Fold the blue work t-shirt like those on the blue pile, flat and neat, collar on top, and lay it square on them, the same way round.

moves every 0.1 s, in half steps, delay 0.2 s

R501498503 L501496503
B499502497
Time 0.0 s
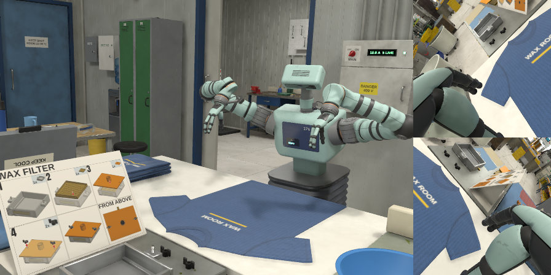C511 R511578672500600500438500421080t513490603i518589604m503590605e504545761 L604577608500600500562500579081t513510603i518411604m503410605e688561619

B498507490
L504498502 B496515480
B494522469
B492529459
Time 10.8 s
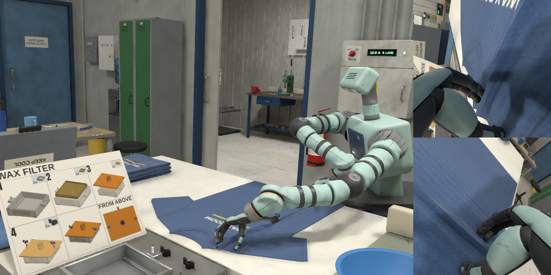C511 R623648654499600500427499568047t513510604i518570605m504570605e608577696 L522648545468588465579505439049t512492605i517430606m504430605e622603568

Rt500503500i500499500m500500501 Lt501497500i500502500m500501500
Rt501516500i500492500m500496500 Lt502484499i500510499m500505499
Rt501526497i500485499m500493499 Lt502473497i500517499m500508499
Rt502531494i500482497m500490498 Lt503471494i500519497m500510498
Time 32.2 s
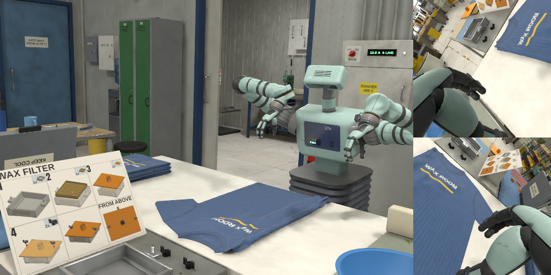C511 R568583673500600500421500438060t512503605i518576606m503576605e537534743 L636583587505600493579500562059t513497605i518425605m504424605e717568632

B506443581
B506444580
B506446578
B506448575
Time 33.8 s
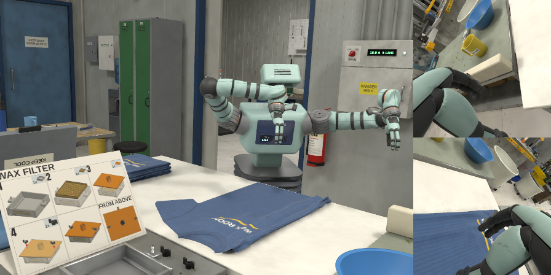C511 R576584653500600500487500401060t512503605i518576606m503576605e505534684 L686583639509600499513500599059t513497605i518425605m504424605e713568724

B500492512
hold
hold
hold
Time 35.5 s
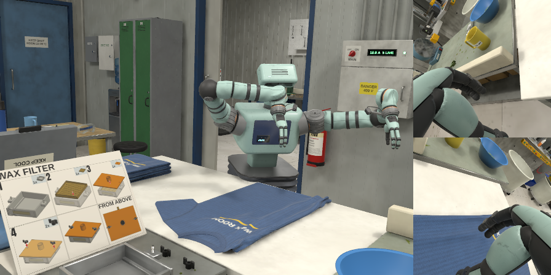C511 R581587653506599509497509400060t512503605i518576606m503576605e504536678 L688583644509600500507500600059t513497605i518425605m504424605e710568731

R543524522541492459500e486544483
R551516523545494450500e480554482
R555504519549500441500e480562482
R558488509553506432500e479566484
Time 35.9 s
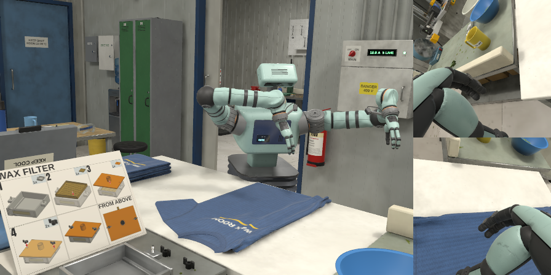C511 R591593658528589536509535407060t513503605i518576606m503576605e502543675 L688583644509600500507500600059t513497605i518425605m504424605e710568731

R554468492556516422500e470572488
R543450465559530415500e468578492
R524438429560542413500e466580498
R496436390559556410500e465580504
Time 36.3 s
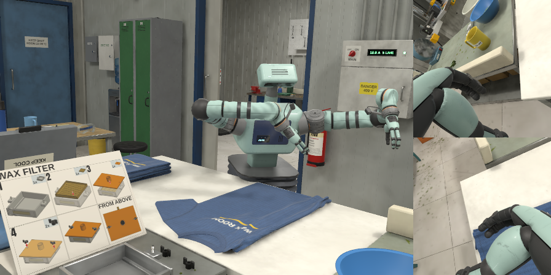C511 R605587659569542559528560425060t513503605i518576606m503576605e497557671 L688583644509600500507500600059t513497605i518425605m504424605e710568731

R457448350561572411500e463584509
R410472318565588416500e462584516
R358506296570600420500e461582522
R309540298572606425500e463574527
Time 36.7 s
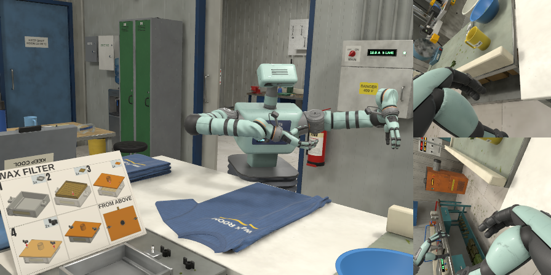C511 R602573630592466521539568438060t513503605i518576606m503576605e489573672 L688583644509600500507500600059t513497605i518425605m504424605e710568731

R272570320577608428500e467562529
R257582359581602425500e470544528
R261582401581594416500e477532522
R280576438576586407500e483522518
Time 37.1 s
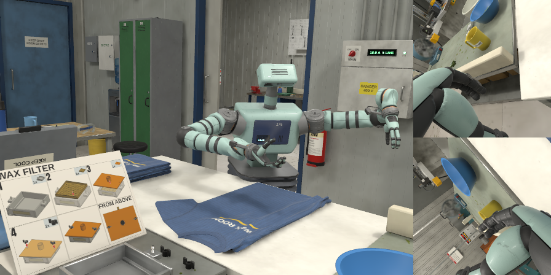C511 R557583586543439434537579451060t513503605i518576606m503576605e481588678 L688583644509600500507500600059t513497605i518425605m504424605e710568731

R308566471567576403500e487512514
R339558496559570400500e488506512
R368554514552566401500
R397548527546560405500
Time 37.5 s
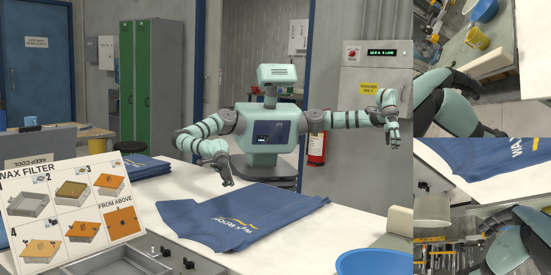C511 R509601573462485409565566462060t513503605i518576606m503576605e475592683 L688583644509600500507500600059t513497605i518425605m504424605e710568731

R424538536541552411500
R448530537537546420500e495502506
R465520537533540429500e498506504
R477514536528532438500e497502503
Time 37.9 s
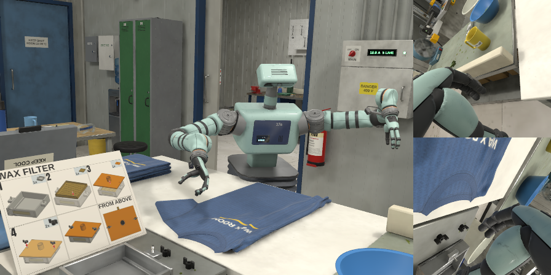C511 R488614580440550437580529447060t513503605i518576606m503576605e471591686 L688583644509600500507500600059t513497605i518425605m504424605e710568731

R486506531524526447500e498502504
R491500524517520457500
R495498520512516468500
R497496516510512478500
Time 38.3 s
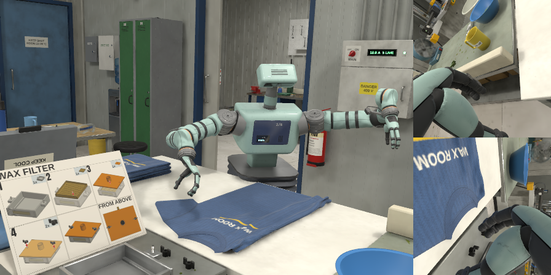C511 R484618587459583463573506432060t513503605i518576606m503576605e470592688 L687583644509600500507500600059t513497605i518425605m504424605e710568731

R499496511506506487500
R500496504
hold
hold
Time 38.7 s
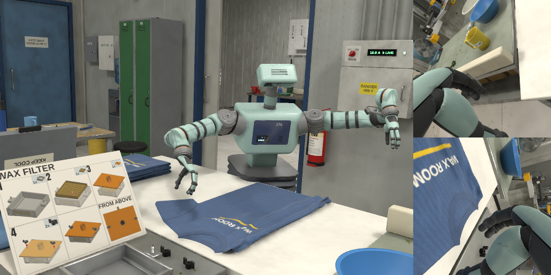C511 R484618590470591471569500427060t513503605i518576606m503576605e469592689 L687583644509600500507500600059t513497605i518425605m504424605e710568731

hold
hold
R501496503
R503496503
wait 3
L499498502
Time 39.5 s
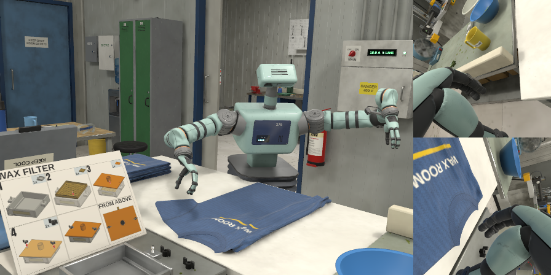C511 R484618590469591471569500427060t513503605i518576606m503576605e469592689 L687583644509600500507500600059t513497605i518425605m504424605e710568731

L495498497497502501500
L488498492494504499500
L479498484489506499500e496502489
L469498477487508500500e495502487
L459498470480512500500e494506484
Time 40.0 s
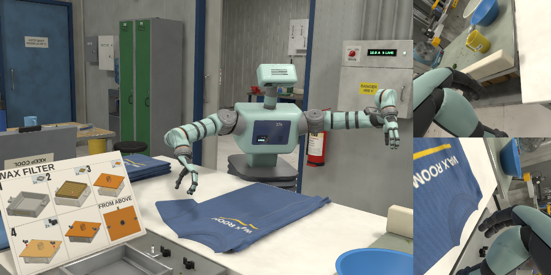C511 R484618590469591471569500427060t513503605i518576606m503576605e469591689 L685583642509600495510504599059t513497605i518425605m504424605e710568730

L448498465476518500500e493508481
L438494463471522500500e492510479
L425492461467526500500e491512476
L411488464462530500500e489508475
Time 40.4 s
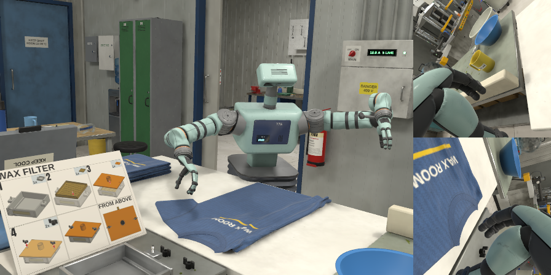C511 R484618590469591471569500427060t513503605i518576606m503576605e469591689 L676583634508598480520518596060t513497605i518425605m504424605e709569728

L396482468458536500500e487508472
L380480478453544501500e487512472
L365476493449552501500e484512468
L353472514446558502500e482512467
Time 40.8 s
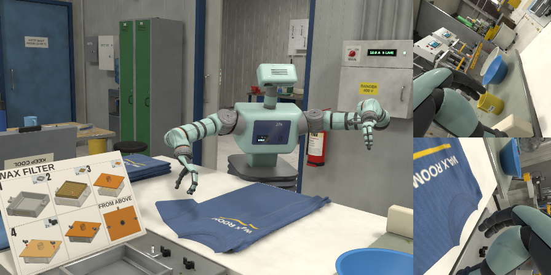C511 R484618590469591471569500427060t513503605i518576606m503576605e469591689 L654581625500588452542543580060t513497605i518425605m504424605e707570723

L343474540446564504500e480512467
L336474570445572505500e478510466
L332476601441580504500e476510462
L335484624431586497500e466506454
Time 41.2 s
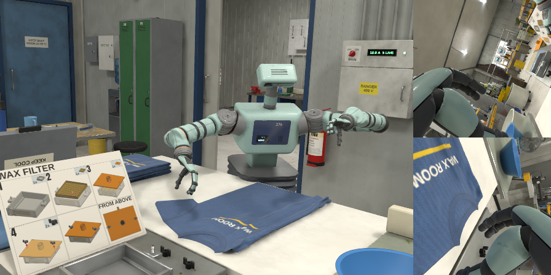C511 R484618590469591471569500427060t513503605i518576606m503576605e469591689 L621575629471563428567567532060t513497605i518425605m504424605e704572717

L348496639420584487500e458500448
L368508648411582483500e452492447
L389514651403582482500e445484446
L411522651396584481500e439476446
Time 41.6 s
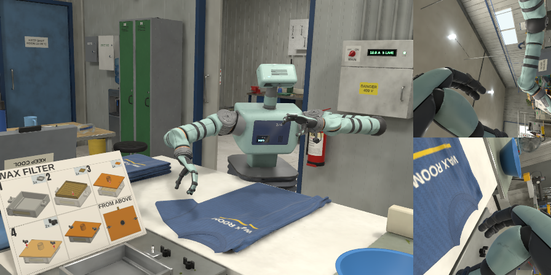C511 R484618590469591471569500427060t513503605i518576606m503576605e468592689 L585571656430527434567557452060t513497605i518425605m504424605e697574708

L434542644395584480500e433466449
R501496503 L460564631398586477500e431462455
L482582615402586475500e428462460
L502596591408586471500e426464464
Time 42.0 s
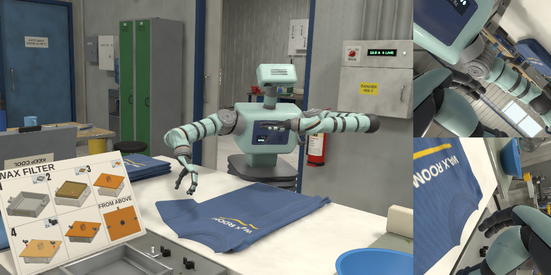C511 R484618590469591471569500427060t513503605i518576606m503576605e469592689 L566578689402503479521488403060t513497605i518425605m504424605e685570697

L522600563414584467500e427460471
L535596534420580463500e431460477
L543588507425576461500e429460483
L545574483429570458500e429460487
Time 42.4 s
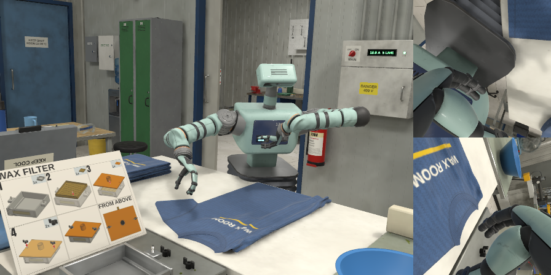C511 R484618590469591471569500427060t513503605i518576606m503576605e469591689 L568601708410529533457433440060t513497605i518425605m504424605e670562689

L544558467433562458500e433464491
L540542457439556461500e440464497
L536524451443548461500e440466501
L529512447449540463500e445470501
